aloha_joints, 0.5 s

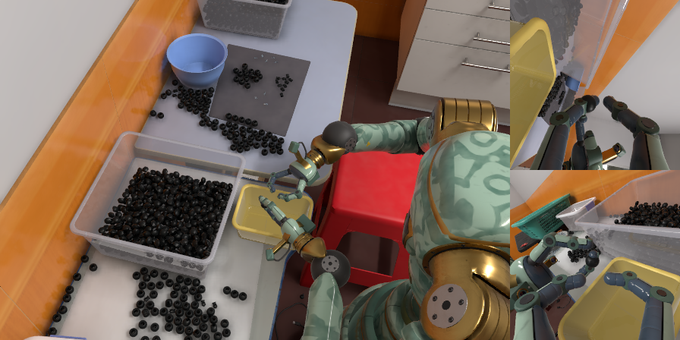R joints 1 41 -9 141 -118 43 -87, 351 -74 850, 58 77 -26, 70 -64 -33, 14, tips 0 -13 84, 0 12 84. L joints 45 35 -80 133 140 52 91, 364 -52 851, 80 -60 0, 15 21 97, 3, tips 0 13 96, 0 -1 97. Torso joints 250. Camera 290 451 1604, 11 -60 -79, -97 -22 3
[0.779, 0.612, -1.397, 2.317, 2.446, 0.912, 1.596, 0.04, 0.000, 0.013, 0.096, 0.000, -0.001, 0.097, 0.020, 0.719, -0.154, 2.461, -2.068, 0.743, -1.514, 0.17, 0.000, -0.013, 0.084, 0.000, 0.012, 0.084, 0.250]

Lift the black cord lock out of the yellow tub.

[0.780, 0.613, -1.397, 2.317, 2.446, 0.912, 1.596, 0.05, 0.000, 0.012, 0.095, 0.000, -0.001, 0.097, 0.020, 0.719, -0.154, 2.461, -2.067, 0.743, -1.514, 0.17, 0.000, -0.013, 0.084, 0.000, 0.013, 0.085, 0.250]
